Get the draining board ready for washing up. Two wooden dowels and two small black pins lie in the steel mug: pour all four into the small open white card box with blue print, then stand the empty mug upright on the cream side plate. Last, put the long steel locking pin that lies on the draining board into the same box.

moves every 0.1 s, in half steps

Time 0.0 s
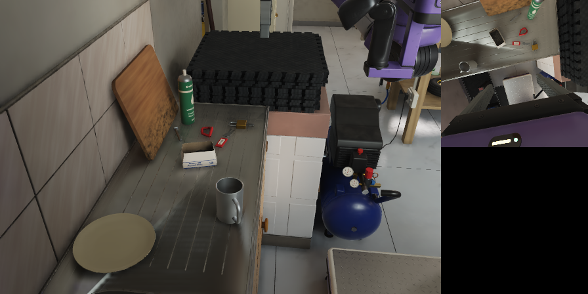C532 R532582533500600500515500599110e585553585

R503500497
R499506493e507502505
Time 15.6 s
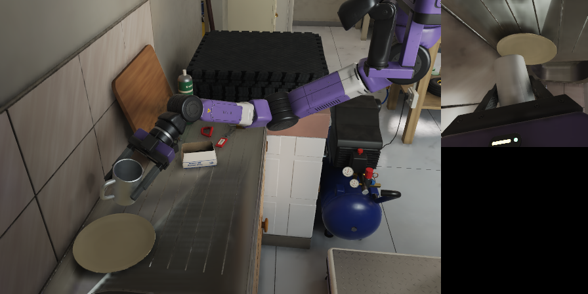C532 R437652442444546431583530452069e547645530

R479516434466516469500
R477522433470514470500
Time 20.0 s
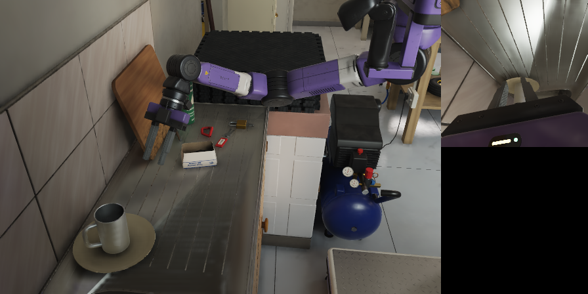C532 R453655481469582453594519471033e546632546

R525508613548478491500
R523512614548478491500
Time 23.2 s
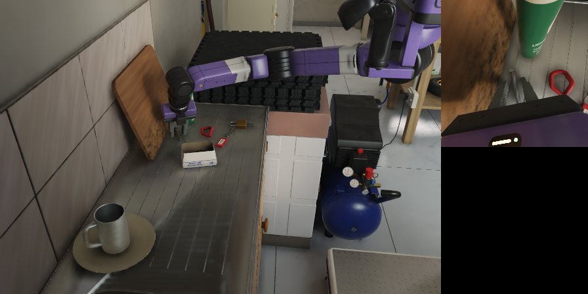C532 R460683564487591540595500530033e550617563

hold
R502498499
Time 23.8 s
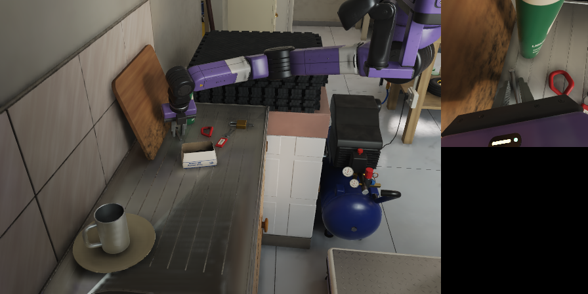C532 R460683564487591540595500530012e550617563

hold
R500500497
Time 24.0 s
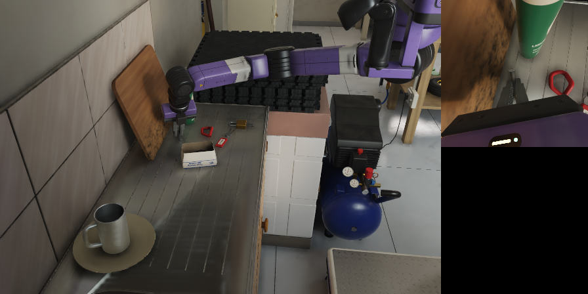C532 R460683564487591540595500530009e550617563

hold
hold
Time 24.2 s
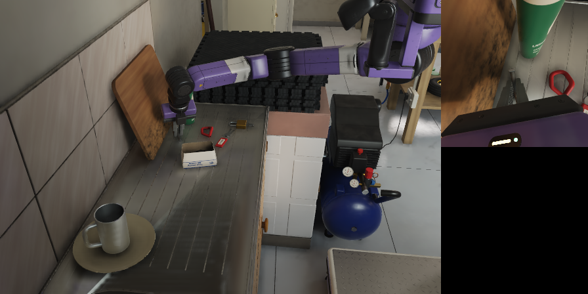C532 R460683564487591540595500530009e550617563

hold
R503488497
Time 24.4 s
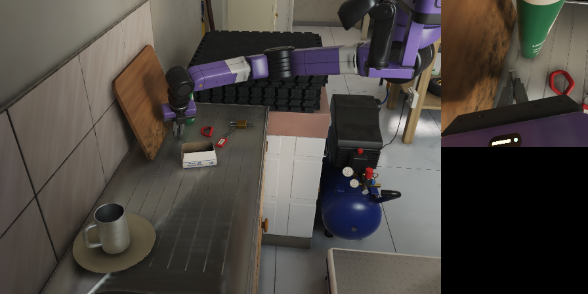C532 R460683564487591540595500530009e550617563

R503474497
R503452495
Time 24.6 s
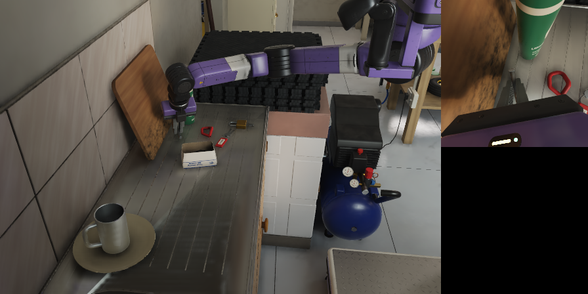C532 R460677564487591540595500530009e550614564

R505436490500494500500
R509438482500480500500
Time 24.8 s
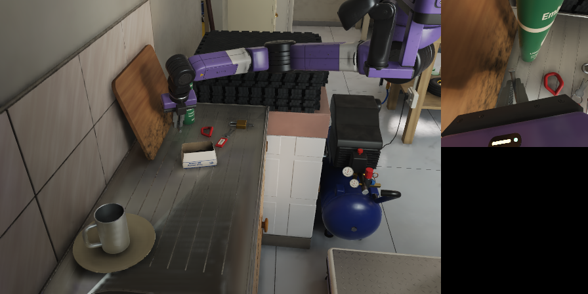C532 R461671563485591540594501534009e550612565

R509446477500466500500e519486529
R510454471502456499500e523490530
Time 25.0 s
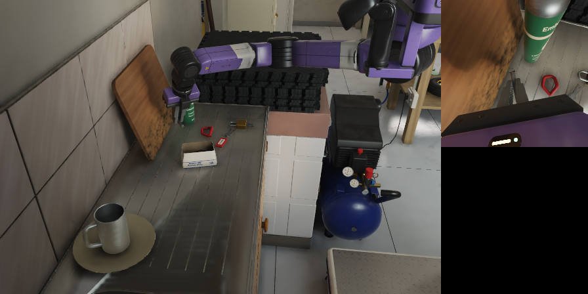C532 R462666560479590537588500548009e553610569

R511460467502452499500e528490534
R516464460500450500500e528492534
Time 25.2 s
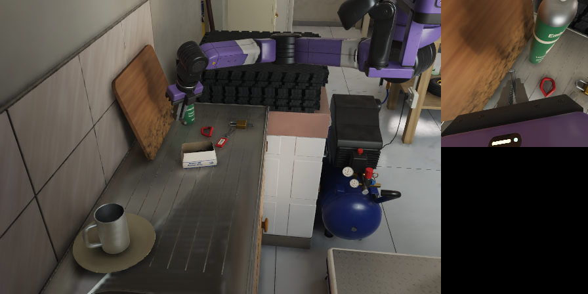C532 R463662556473590533577500564009e555609572

R519468455499448498500
R521472451499448498500
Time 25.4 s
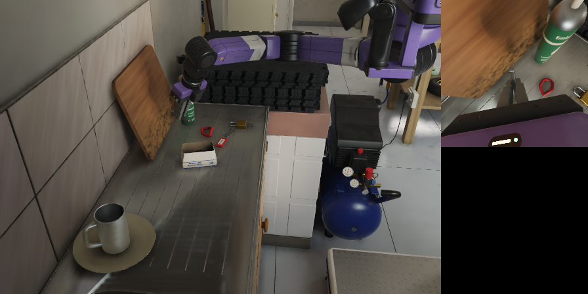C532 R465658551467590527562500578009e559607576

R523478447499448498500
R525482442500448500500
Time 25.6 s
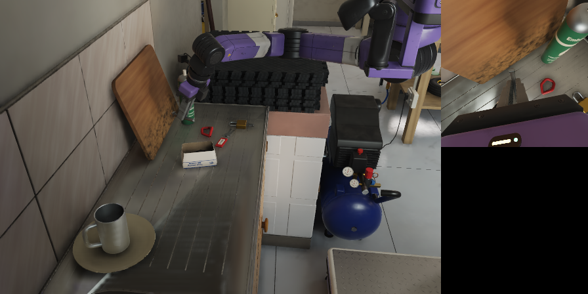C532 R468656546462591520545499589009e562606579

R528486440500448500500
R528492437499448498500e527516519
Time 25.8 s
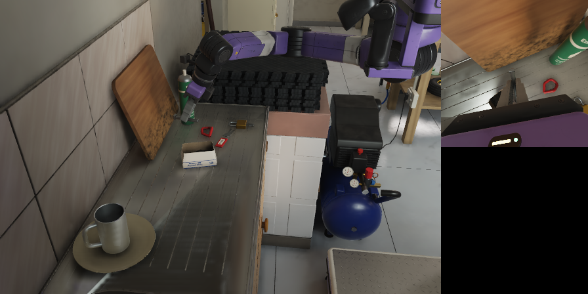C532 R471655539459590512526499596009e564606581

R530500436499450498500
R531508437500452500500
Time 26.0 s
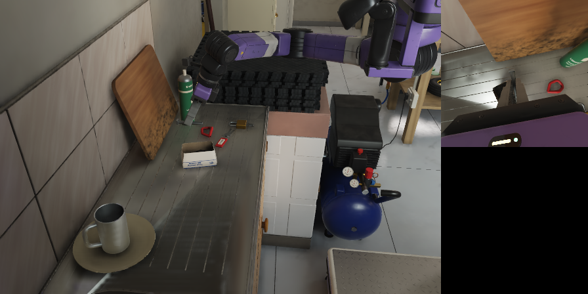C532 R474655532458591504508499600009e566607583

R529514441500456500500
R526528447499468498500
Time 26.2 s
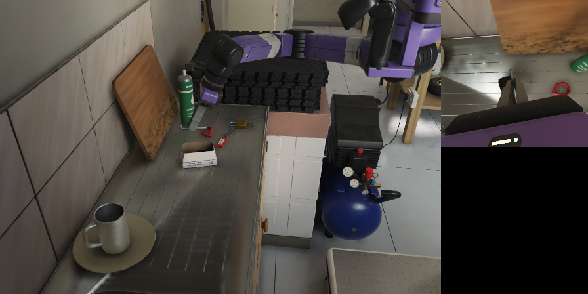C532 R477657526458591497492499600009e567608584

R524538457499482498500
R516536473500492500500
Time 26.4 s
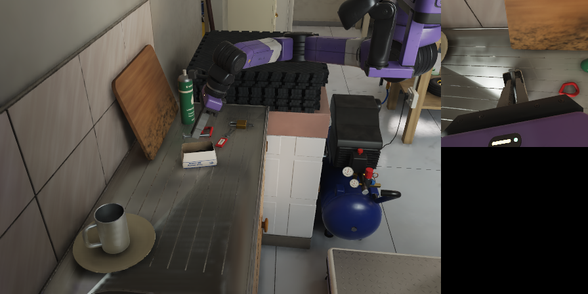C532 R479662522458591495486500599009e568611583

R508526485
R503514495
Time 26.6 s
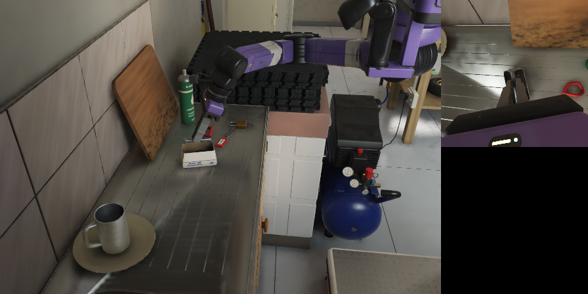C532 R479664521458591494486500599009e568613583

hold
hold
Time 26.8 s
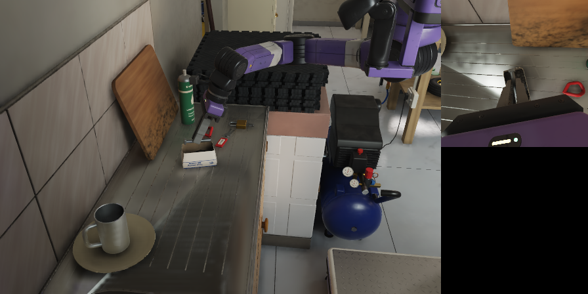C532 R479665521458591494486500599009e568613583

hold
R500506497
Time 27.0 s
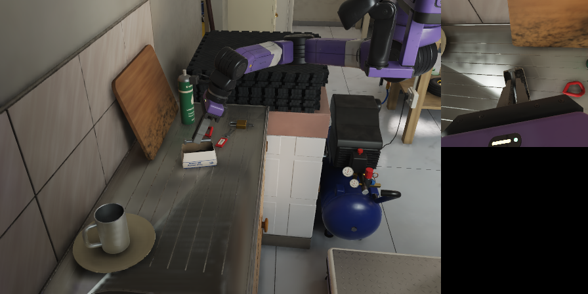C532 R479665521458591494486500599009e568613583

R499516498
R500526500e511530501
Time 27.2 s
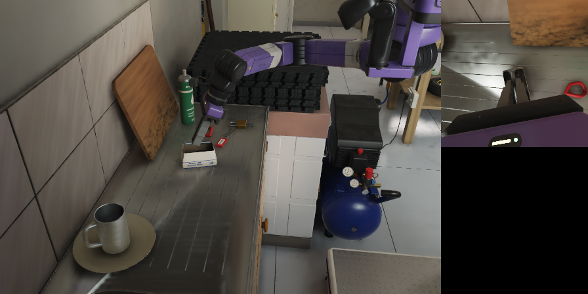C532 R479667521458591494486500599009e568614583

R502534499e514536501
R500538497e511528501
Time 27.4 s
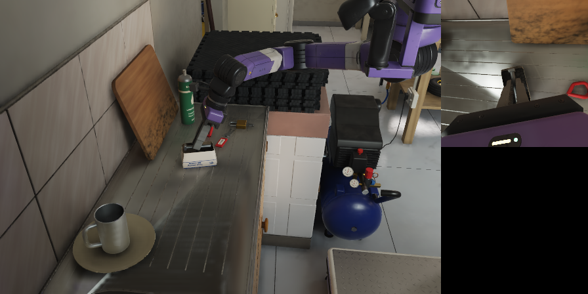C532 R479671521458591494486500599009e569618583

R500536497
R503530497
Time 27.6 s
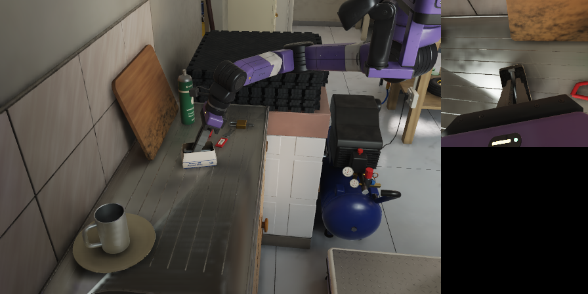C532 R479675521459591494486500599009e569620582

R503522497
R502516499
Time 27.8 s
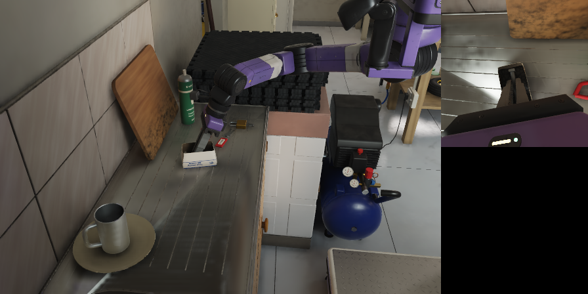C532 R479678521458591494486500599009e570621582

R502512499
hold
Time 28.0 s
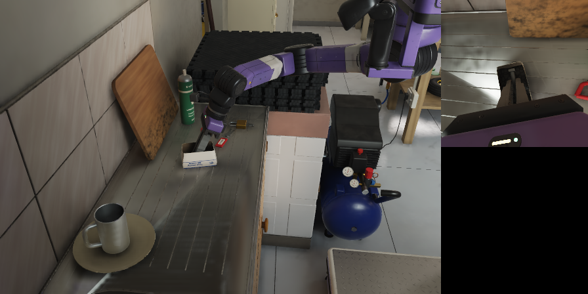C532 R479679521458591494486500599009e570622582

hold
hold
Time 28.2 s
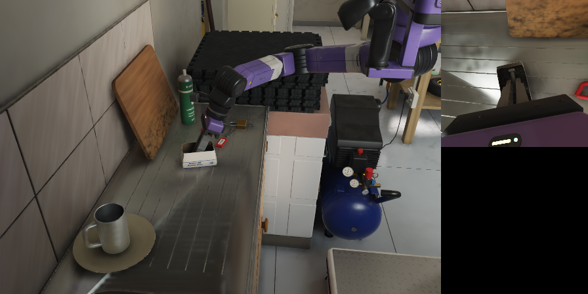C532 R479679521458591494486500599009e570622582

R502500496500498500513
hold
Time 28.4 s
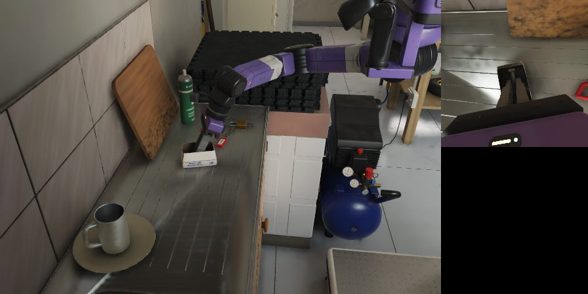C532 R479679521458591494485500599021e570622582

hold
hold
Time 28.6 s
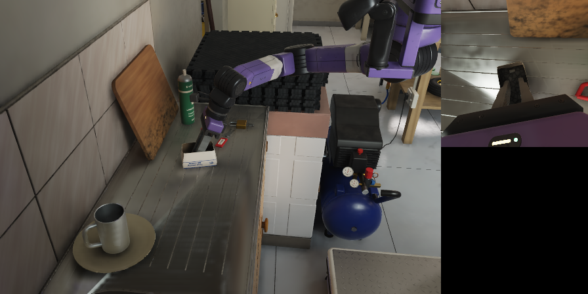C532 R479679521458591494485500599022e570622582

R503494497
R503484497
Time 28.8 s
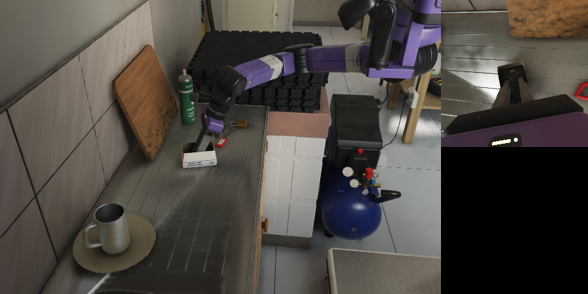C532 R479678521458591494485500599022e570621582

R503466497
R504444499
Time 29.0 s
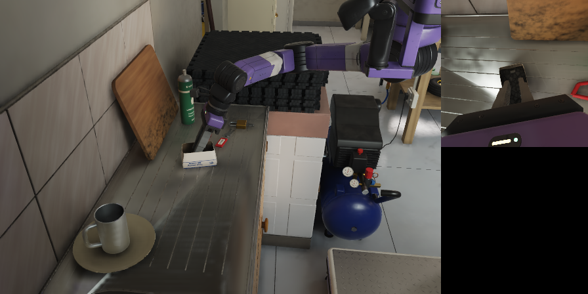C532 R479673521458591494485500599022e570619583

R504432499e499470508
R504430499
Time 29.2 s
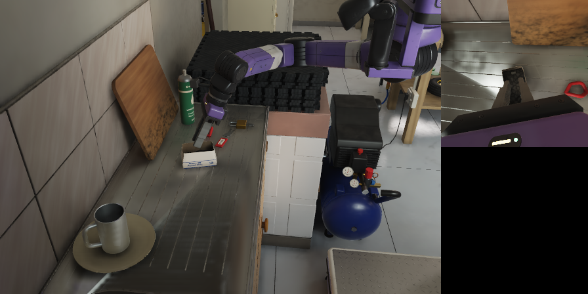C532 R480666521458591494485500599022e569615583

R505442496
R503460497
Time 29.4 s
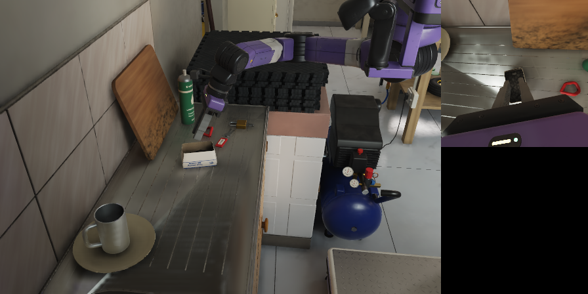C532 R480660521458591494485500599022e568611584

R503478497
hold
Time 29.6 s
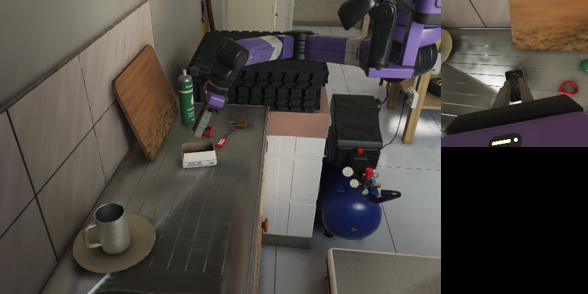C532 R480658521458591494485500599022e568610584

hold
hold
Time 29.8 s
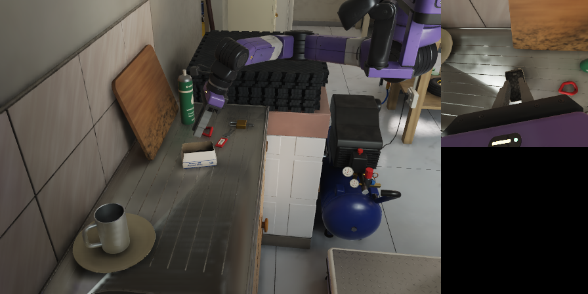C532 R480658521458591494485500599022e568610584

hold
R504490499498500501540
